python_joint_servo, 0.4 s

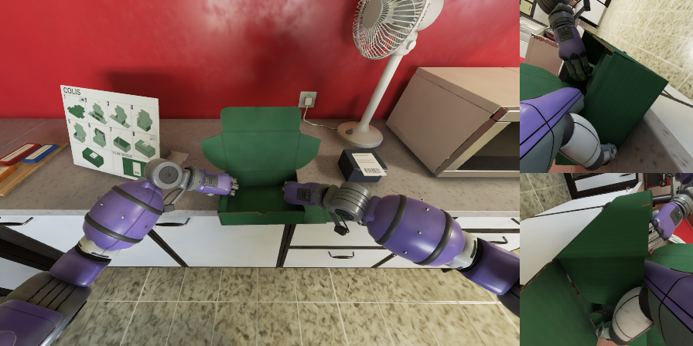R joints 50 51 -59 113 34 -33 -39, 498 -115 911, 73 -7 -68, 8 100 -2, 0, tips 13 33 125, 21 45 124, 4 48 123, -12 47 122. L joints 40 34 -26 103 64 -66 -72, 496 119 913, 47 -4 -88, 2 100 -3, 4, tips 16 -41 123, 21 -59 124, 4 -59 124, -12 -60 121. Torso joints 492. Base. Head 0 46. Camera 132 0 1386, 69 0 -72, 0 -100 0
right.servo_j([0.871, 0.897, -1.025, 1.976, 0.595, -0.573, -0.676])
right.gripper.move(0.000)
right.move_thumb(0.013, 0.033, 0.125)
right.move_index(0.021, 0.045, 0.124)
right.move_middle(0.004, 0.048, 0.123)
right.move_ring(-0.012, 0.047, 0.122)
left.servo_j([0.696, 0.591, -0.456, 1.798, 1.125, -1.143, -1.254])
left.gripper.move(0.004)
left.move_thumb(0.016, -0.041, 0.123)
left.move_index(0.021, -0.059, 0.124)
left.move_middle(0.004, -0.059, 0.124)
left.move_ring(-0.012, -0.060, 0.121)
torso.move(0.492)
base.move(0.000, 0.000, 0.000)
head.move(0.000, 0.805)

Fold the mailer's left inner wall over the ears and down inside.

right.servo_j([0.873, 0.894, -1.027, 1.971, 0.595, -0.571, -0.678])
right.move_thumb(0.015, 0.050, 0.120)
right.move_index(0.020, 0.039, 0.122)
right.move_middle(0.004, 0.047, 0.123)
right.move_ring(-0.012, 0.044, 0.121)
left.servo_j([0.714, 0.572, -0.514, 1.833, 0.951, -1.181, -1.127])
left.gripper.move(0.000)
left.move_thumb(0.017, -0.062, 0.113)
left.move_index(0.020, -0.046, 0.119)
left.move_middle(0.005, -0.051, 0.120)
left.move_ring(-0.012, -0.057, 0.120)
